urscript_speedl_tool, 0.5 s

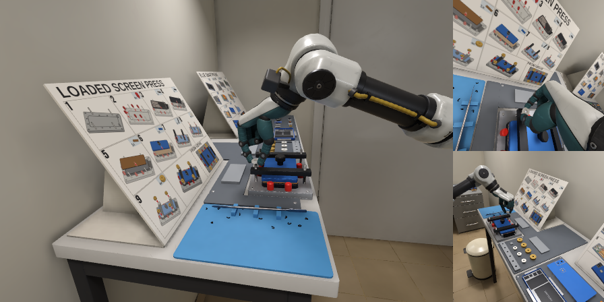R 53 176 483, -2 100 3, -75 -3 65, 4, tips 15 33 124, 16 59 125, 7 45 63, -10 42 56, -22 42 51. Base. Camera 240, -2 31 95, 100 6 0

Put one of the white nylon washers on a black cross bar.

speedl(in_tool([0.001, -0.001, 0.019, 0.00, 0.00, 0.00]), a=5)
rq_move(255)
set_thumb([0.000, -0.018, 0.005])
set_index([-0.002, 0.018, 0.006])
set_middle([0.000, 0.000, 0.000])
set_ring([0.000, 0.000, 0.000])
set_little([0.000, 0.000, 0.000])
set_base([0.000, 0.000, 0.000])
